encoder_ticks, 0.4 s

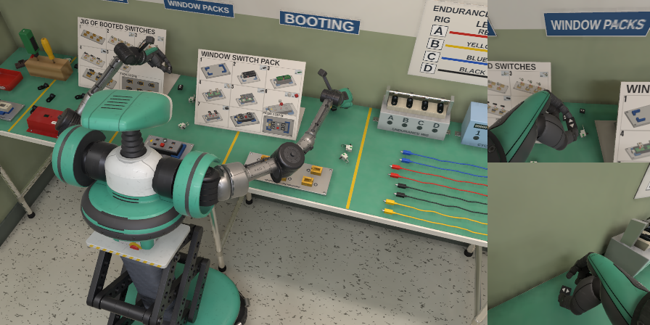R joints 83 44 -50 42 61 -46 50, 780 -470 57, 41 40 -82, 69 -72 0, 20, tips 15 23 124, 15 71 126, 6 44 75, -10 40 66, -21 39 59. L joints 70 42 -30 106 50 -84 71, 631 168 204, 21 -53 -82, -93 -37 0, 11, tips 15 -28 124, 15 -63 125, 7 -45 63, -10 -43 56, -22 -41 51. Torso joints 154. Base. Camera -677 -671 1338, 61 26 -75, 33 -94 -6
2995,2546,1477,2523,2742,1528,2617,20,15,23,124,15,71,126,6,44,75,-10,40,66,-21,39,59,2849,2529,1708,3258,2622,1091,2861,11,15,-28,124,15,-63,125,7,-45,63,-10,-43,56,-22,-41,51,154,0,0,2048

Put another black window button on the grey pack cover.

2984,2528,1479,2492,2740,1555,2606,20,15,22,124,15,71,125,6,44,75,-10,41,66,-21,39,59,2849,2529,1708,3257,2622,1091,2861,0,17,-42,120,17,-49,121,7,-45,63,-10,-43,56,-21,-41,52,154,0,0,2048
